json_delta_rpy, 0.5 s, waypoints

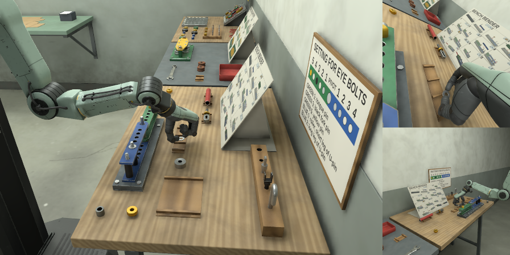R 610 76 26, 0 0 -100, 73 69 0, 7, tips 22 36 129, 24 73 130, 8 53 79, -13 49 71. Base. Camera 750 -856 626, -10 86 -50, 99 11 -1

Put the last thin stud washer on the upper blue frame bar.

{"arm": {"position": {"x": -44.4, "y": -75.6, "z": 68.4}, "rotation": {"roll": 0.0, "pitch": 0.1, "yaw": -14.3}, "grip": 0.00, "thumb": {"thumb_x": 0.4, "thumb_y": 2.2, "thumb_z": -1.4}, "index": {"index_x": 0.1, "index_y": -3.0, "index_z": -1.4}, "middle": {"middle_x": 0.0, "middle_y": -0.1, "middle_z": -0.1}, "ring": {"ring_x": 0.0, "ring_y": 0.6, "ring_z": -1.2}}, "base": {"forward": 0.2, "left": 0.0, "turn_left": 0.0}}
